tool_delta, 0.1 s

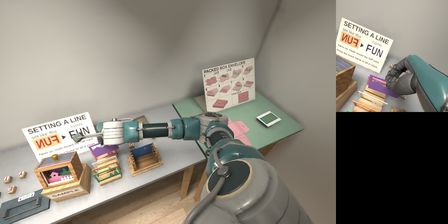R -285 568 375, -33 94 -5, -38 -9 92, 0, tips 15 40 124, 24 53 125, 7 54 125, -10 41 57, -22 41 52. Base. Camera 775, 0 72 70, 100 0 0

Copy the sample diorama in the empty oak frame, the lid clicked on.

R454488475500502500500t501509497i499495498m499497499r500501499l500500499 B500500500
